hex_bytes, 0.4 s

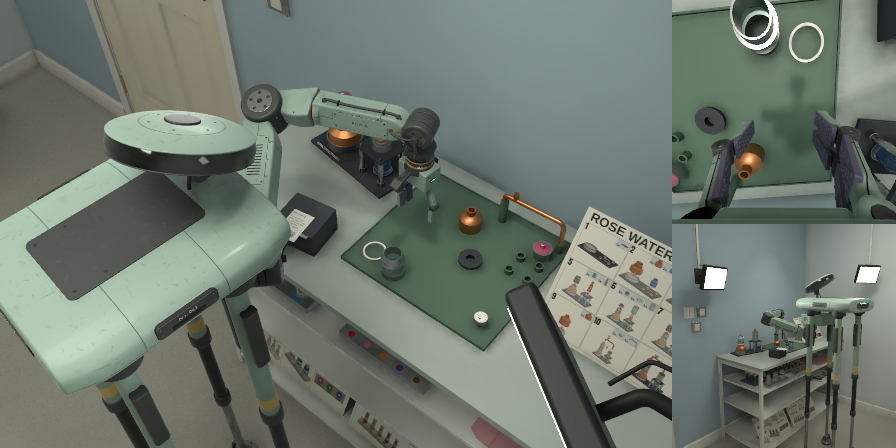R 109 1328 1227, -1 100 0, -68 0 73, 74. Base. Camera 1442, -5 75 66, 100 7 0

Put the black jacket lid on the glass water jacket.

73039799380080080061A800800800
